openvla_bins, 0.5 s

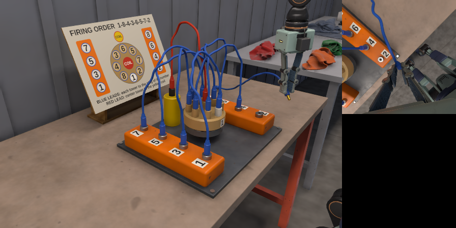R 382 -90 936, 4 90 44, 95 -17 25, 16. Base. Camera 1311, 0 -89 -45

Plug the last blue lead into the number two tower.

82 159 68 190 115 163 0 128 128 128
